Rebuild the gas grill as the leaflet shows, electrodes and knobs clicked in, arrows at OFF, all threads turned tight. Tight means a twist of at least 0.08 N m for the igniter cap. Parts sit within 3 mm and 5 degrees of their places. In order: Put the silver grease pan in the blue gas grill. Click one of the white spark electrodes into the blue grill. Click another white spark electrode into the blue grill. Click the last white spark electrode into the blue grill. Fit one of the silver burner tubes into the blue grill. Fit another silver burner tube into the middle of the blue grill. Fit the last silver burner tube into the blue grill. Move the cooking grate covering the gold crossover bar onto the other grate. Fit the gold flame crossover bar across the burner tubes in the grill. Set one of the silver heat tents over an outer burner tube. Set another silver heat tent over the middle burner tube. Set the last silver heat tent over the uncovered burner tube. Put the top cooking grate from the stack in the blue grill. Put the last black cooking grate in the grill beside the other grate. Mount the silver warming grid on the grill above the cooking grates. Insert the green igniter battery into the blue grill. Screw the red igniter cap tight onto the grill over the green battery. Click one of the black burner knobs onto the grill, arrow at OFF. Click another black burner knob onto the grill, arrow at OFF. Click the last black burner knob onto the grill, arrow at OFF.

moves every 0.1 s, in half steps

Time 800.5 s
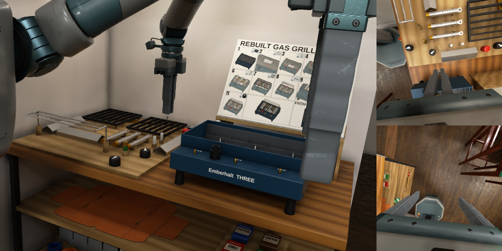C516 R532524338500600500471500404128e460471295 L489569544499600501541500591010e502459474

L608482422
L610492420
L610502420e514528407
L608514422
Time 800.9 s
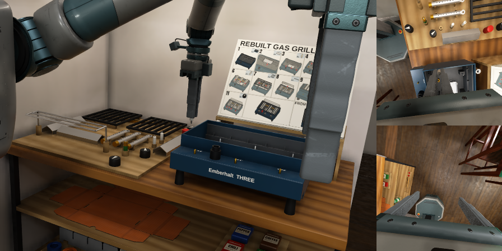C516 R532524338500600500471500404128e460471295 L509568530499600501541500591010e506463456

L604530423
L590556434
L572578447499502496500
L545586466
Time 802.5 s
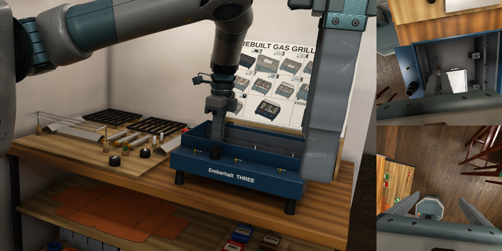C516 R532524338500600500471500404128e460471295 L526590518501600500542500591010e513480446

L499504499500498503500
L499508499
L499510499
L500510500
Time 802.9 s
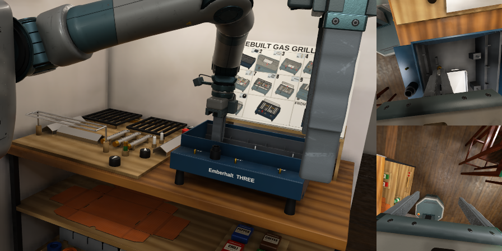C516 R532524338500600500471500404128e460471295 L526592518499600500541500591010e513481446

L497508500
L497508500
L497508500
L497510500
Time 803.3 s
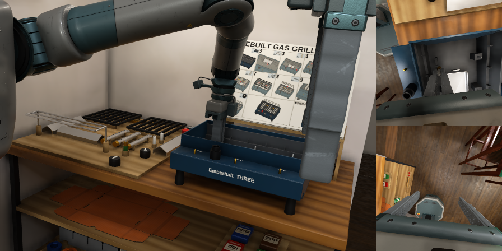C516 R532524338500600500471500404128e460471295 L526594518499600500541500591010e514483446

L499510499
L499510499
L499508499
L497506500
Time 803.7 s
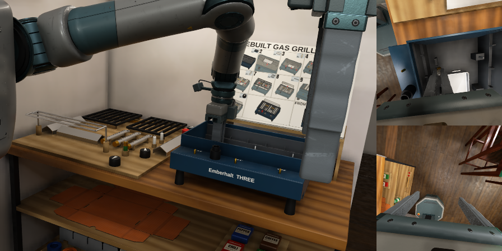C516 R532524338500600500471500404128e460471295 L526596518499600500541500591010e514484446

L497506500
L497506500
L497508500
L497510500
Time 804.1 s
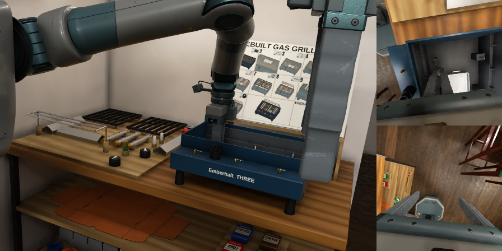C516 R532524338500600500471500404128e460471295 L526596518500600500541500591010e514485447

L499512499
L499516499
L499518499
L499520499
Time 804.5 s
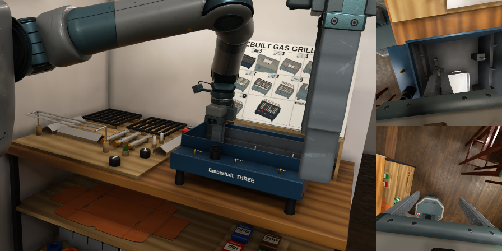C516 R531524338500600500471500404128e460471295 L526597518499600500541500591010e515485447

L500500500
hold
hold
hold
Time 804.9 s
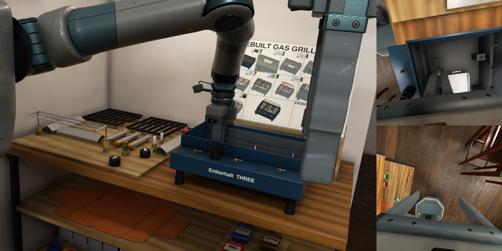C516 R532525338500600500471500404128e460471295 L526597518499600500541501591010e514485447

hold
hold
L499498499
L499496499
hold
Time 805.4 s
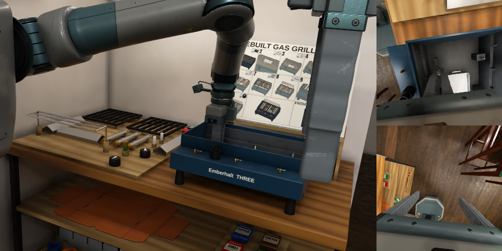C516 R532524338500600500471500404128e460471295 L526597518499600500541500591010e514485446

L499494499
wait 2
L499494499500500500510
L499494499500500500507
hold
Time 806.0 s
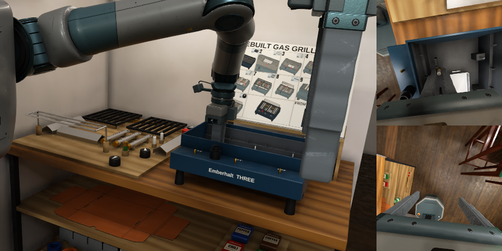C516 R532524338500600500471500404128e460471295 L526596518499600500541500591020e514485446

hold
L497492500
L497478500
L499458499
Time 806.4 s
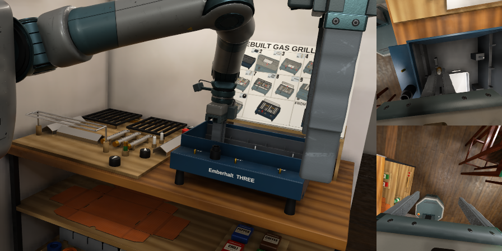C516 R532524338500600500471500404128e460471294 L526595518499600500541500591017e514484446

L496434499
L487414507
L475396523
L454402544e476436527
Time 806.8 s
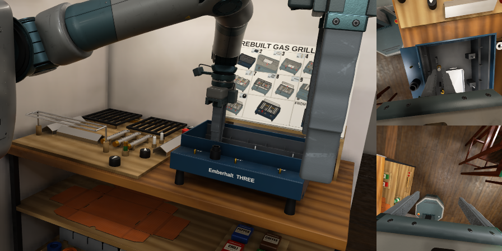C516 R532524338500600500471500404128e460471295 L525582519499600500541500591017e511476445

L432422565
L416450582500500500509
L409474592
L407488597
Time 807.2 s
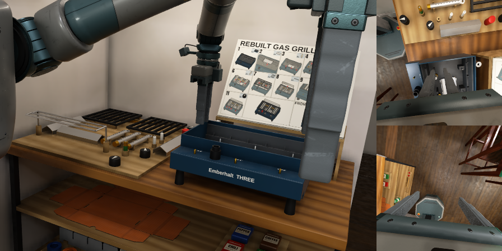C516 R532524338500600500471500404128e460471295 L512571532500600500541500591026e508467456

L404496597500502500500
L404498597e485484609
L403498598
L404502597
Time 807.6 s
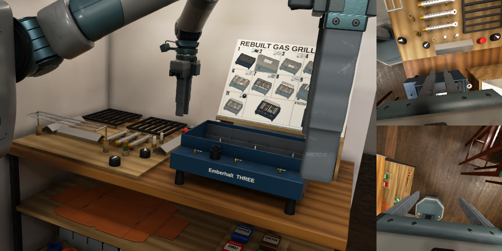C516 R532524338500600500471500404128e460471295 L496571549500600499542501591026e505464476

L403510595
L410528588
L421550577
L442568558e483532588
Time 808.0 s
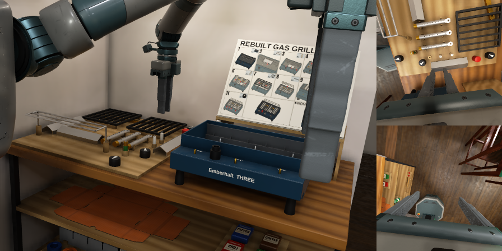C516 R532524338500600500471500404128e460471294 L481576565500600499542501591026e501466496

L462574536e490534567
L482566516
L490550504
L497532500
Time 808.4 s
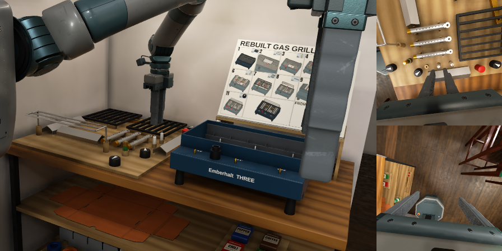C516 R532524338500600500471500404128e460471294 L477588570500600499542501591026e500471506

L497514500501500499500
hold
hold
hold
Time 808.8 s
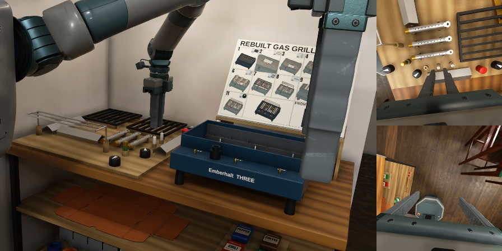C516 R532524338500600500471500404128e460471294 L477590570500600500542500591026e500472507

hold
hold
hold
L497498497
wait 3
L496516499
L493534496501498501500
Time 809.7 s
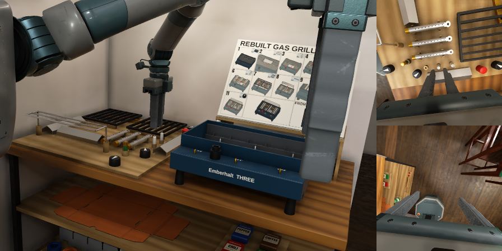C516 R532524338500600500471500404128e460471294 L477590570501600500542500591026e500472507

L492552497
L494556497
L496548499
L496536499
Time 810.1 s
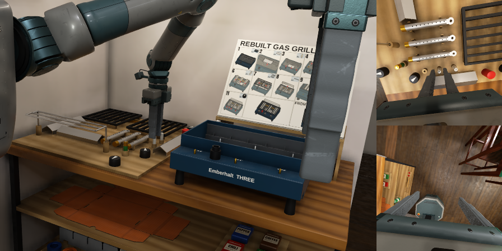C516 R532524338500600500471500404128e460471294 L476600570500600500541500591026e500477510

hold
L497506497
hold
L499498499500500500474
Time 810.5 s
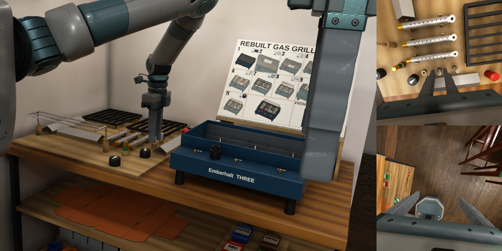C516 R532524338500600500471500404128e460471294 L476603570500600500541500591026e500478512

hold
hold
hold
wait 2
L499484499
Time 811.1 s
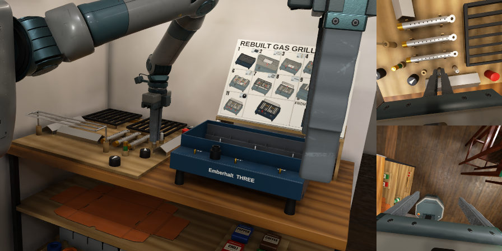C516 R532524338500600500471500404128e460471294 L476603570500600500541500591010e500479511

L499468499
L500440497
L501416493
L513396484
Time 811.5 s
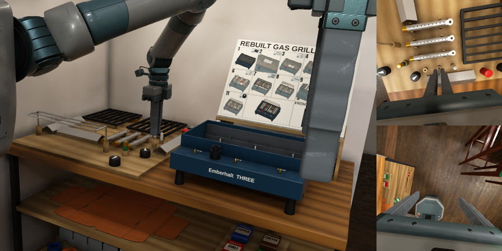C516 R532524338500600500471500404128e460471294 L476594570500600501541500591010e501474507

L527386473
L546392459e511450409
L563404445
L579426432
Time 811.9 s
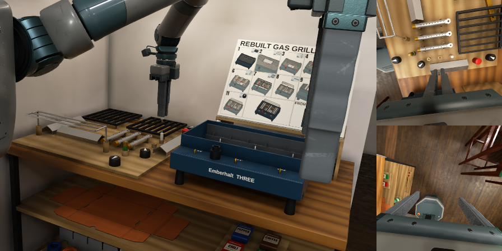C516 R532524338500600500471500404128e460471294 L484576563500600501541499591010e502465493

L589444425
L596464417499502499500
L599478415
L600488413e518512399
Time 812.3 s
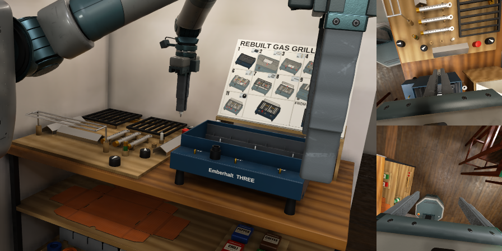C516 R532524338500600500471500404128e460471295 L500568550500600501542499591010e506464473

L600494413e516518404
L601496412e514522409
L601498412e511524412
L601498412
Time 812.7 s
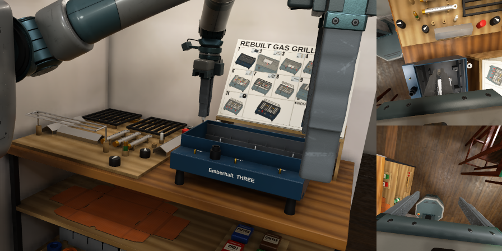C516 R532524338500600500471500404128e460471295 L518568535499600501542500591010e508467457

L600498413
L600500413
L600504413
L599518415
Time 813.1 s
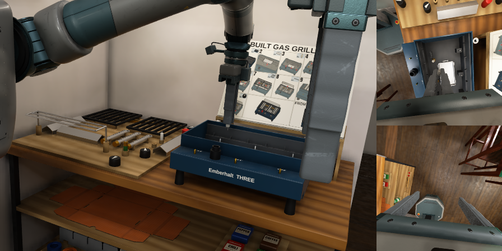C516 R532524338500600500471500404128e460471295 L536568520499600501542500591010e509473444

L594534419e510544456
L579558432e514552469
L562576446
L538584467
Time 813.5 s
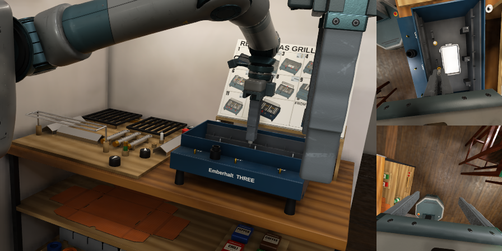C516 R532524338500600500471500404128e460471294 L550577507499600501542500591010e511481437

L521578482
L507560493
L500540497
L499520499
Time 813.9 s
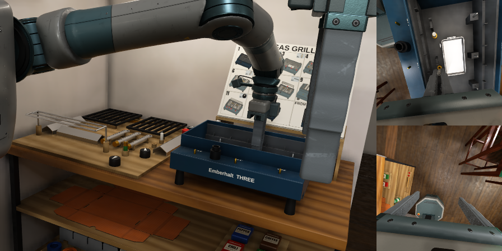C516 R532524338500600500471500404128e460471294 L553589505500600500542500591010e514489437

L497508500
hold
L497498500
hold
hold
hold
L497498500
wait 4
L499502501499500499500
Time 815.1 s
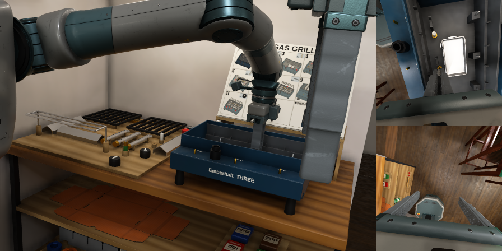C516 R532524338500600500471500404128e460471294 L553590505500600500542500591010e514490437

L499504501
L499508501
L499508501
L499510501
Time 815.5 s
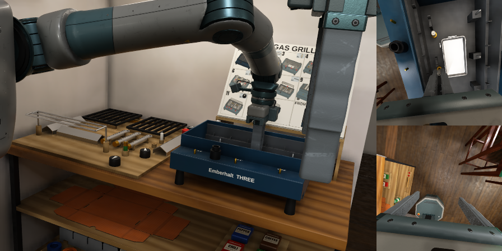C516 R532524338500600500471500404128e460471294 L553592505500600500542500591010e514491437

L499508499
L499510499
L499508499
L497510500
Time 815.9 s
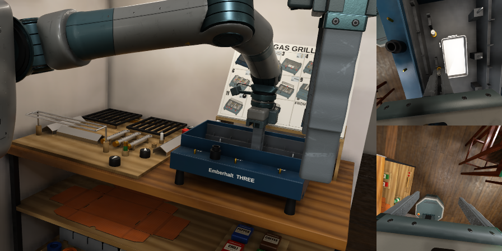C516 R532524338500600500471500404128e460471294 L553594505500600500542500591010e515492438

L497510500
L497508500
L499508499
L499506499
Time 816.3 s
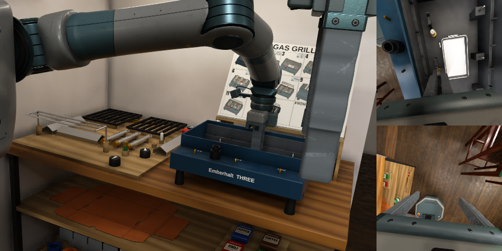C516 R532524338500600500471500404128e460471294 L553596505500600500542500591010e515493438

L499506499
L499506499
L499510499
L499512499
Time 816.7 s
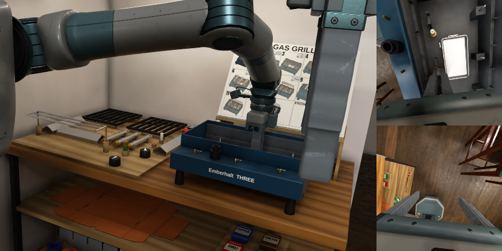C516 R531524338500600500471500404128e460471294 L553596505501600500542500591010e515494438

L499516499
L499518499
L499520499
L499522499
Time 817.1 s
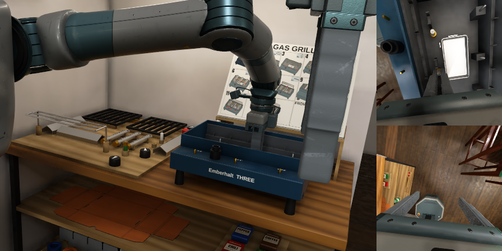C516 R531524338500600500471500404128e460471295 L553596505501600500542500591010e515494438

L500500500
hold
hold
hold
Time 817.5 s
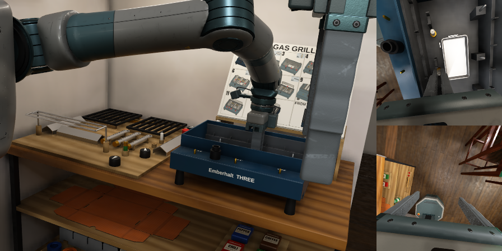C516 R532525338500600500471500404128e460471295 L553597505500600500542500591010e515494438

hold
hold
L499498499
L499496499
hold
L499494499
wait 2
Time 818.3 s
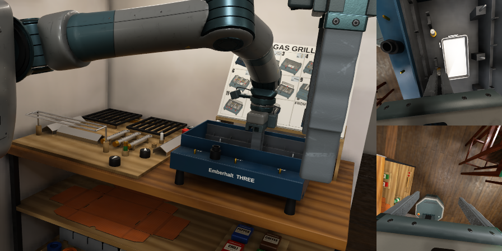C516 R532524338500600500471500404128e460471294 L553597505500600500542500591010e515494438

L499494499500500500510
L499494499500500500507
hold
hold
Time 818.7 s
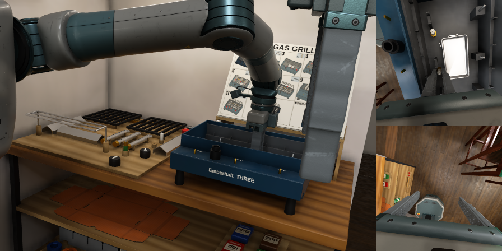C516 R532524338500600500471500404128e460471294 L553596505500600500542500591017e515494438

L497492500
L497480500
L497458500
L496436499
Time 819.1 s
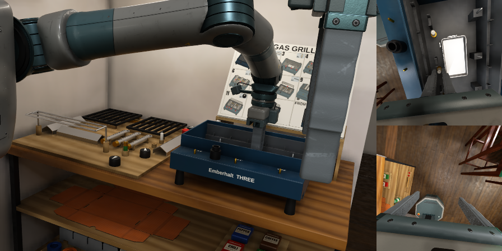C516 R532524338500600500471500404128e460471294 L553592505500600500542500591017e515492437

L489414509
L476398521
L455402543e485438521
L435420563e489442540
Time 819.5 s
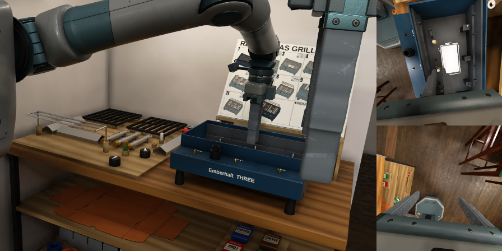C516 R532524338500600500471500404128e460471294 L549576510500600500542500591017e512482438

L420448581e493454552
L411472592e499468564
L409488595e502478572
L406496595e502482575
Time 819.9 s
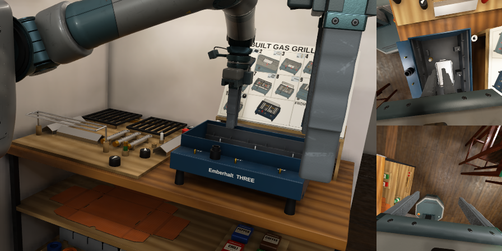C516 R532524338500600500471500404128e460471294 L534571526500600499542500591017e511474448

L406498595500498500509e500486579
L404498597e498488585
L403498595e495490588
L406496595501500501500e492490588
